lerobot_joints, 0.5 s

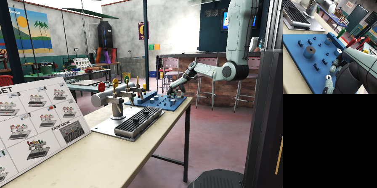R joints 55 -7 101 37 -80 -69, 396 -228 798, 4 1 -100, 98 21 4, 11, tips 22 35 129, 24 78 131, 8 53 90, -14 48 80. Torso joints 725. Base. Camera 261 948 1149, 31 -92 -25, -95 -31 -4
{"j1.pos": 55.3, "j2.pos": -6.6, "j3.pos": 101.3, "j4.pos": 36.6, "j5.pos": -79.7, "j6.pos": -69.2, "grip.pos": 10, "thumb_x.pos": 22.2, "thumb_y.pos": 35.0, "thumb_z.pos": 128.6, "index_x.pos": 23.7, "index_y.pos": 77.8, "index_z.pos": 130.6, "middle_x.pos": 8.2, "middle_y.pos": 52.9, "middle_z.pos": 89.8, "ring_x.pos": -13.5, "ring_y.pos": 48.2, "ring_z.pos": 80.2, "t1.pos": 724.8, "forward.pos": 0.0, "left.pos": 0.0, "turn_left.pos": 0.0}

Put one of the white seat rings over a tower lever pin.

{"j1.pos": 55.3, "j2.pos": -6.5, "j3.pos": 100.4, "j4.pos": 36.7, "j5.pos": -78.9, "j6.pos": -69.7, "grip.pos": 7, "thumb_x.pos": 22.2, "thumb_y.pos": 38.0, "thumb_z.pos": 128.6, "index_x.pos": 23.6, "index_y.pos": 73.8, "index_z.pos": 130.6, "middle_x.pos": 8.2, "middle_y.pos": 53.0, "middle_z.pos": 89.9, "ring_x.pos": -13.5, "ring_y.pos": 48.2, "ring_z.pos": 80.5, "t1.pos": 724.8, "forward.pos": 0.0, "left.pos": 0.0, "turn_left.pos": 0.0}
